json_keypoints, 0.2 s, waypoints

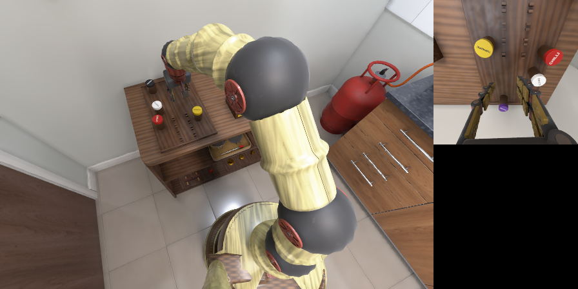R 647 349 901, 33 15 -93, -42 91 -1, 56. Camera 41 193 1535, 47 -1 -88, -2 -100 0
{"arm": {"points": [607.4, 331.9, 1012.9, 663.0, 315.1, 901.3, 631.3, 383.8, 900.9]}}

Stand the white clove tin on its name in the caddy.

{"arm": {"points": [605.6, 380.9, 1010.9, 662.9, 372.9, 899.2, 621.9, 436.4, 899.2]}}
